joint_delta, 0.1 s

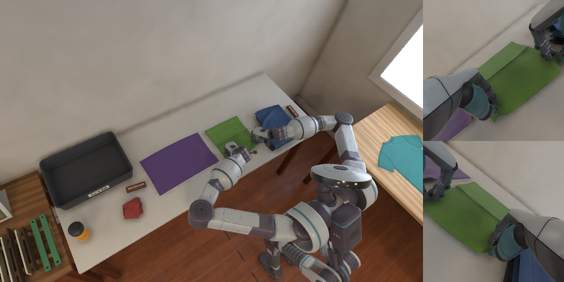R joints 117 47 -85 124 47 -79 71, 705 -81 23, 3 0 -100, 99 14 3, 5, tips 21 44 154, 30 68 155, 6 72 155. L joints 131 54 -101 125 51 -68 73, 704 139 25, 3 1 -100, -99 14 -3, 0, tips 22 -46 153, 30 -64 155, 6 -68 155. Torso joints 274. Base. Camera 115 837 1546, 41 -36 -84, -56 -83 8

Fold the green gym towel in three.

R499498500496499502499495t500505499i500493499m500494499 L500499501496501502497501t500495500i500504500m500505500 B500500500
